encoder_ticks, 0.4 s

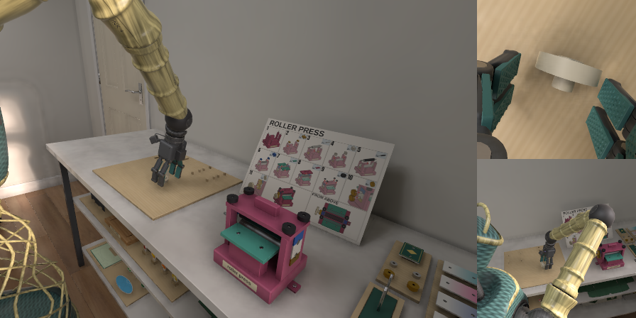R joints 119 17 40 106 -46 -44 -82, 656 10 47, -18 18 -97, 71 70 0, 76. Torso joints 617. Base. Camera 634 -857 442, 30 89 -35, 95 -29 7
3404,2239,2506,3251,1522,1552,1114,76,617,0,0,2048

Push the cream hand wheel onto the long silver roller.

3489,2067,2486,3344,1123,1481,1586,76,617,0,0,2048
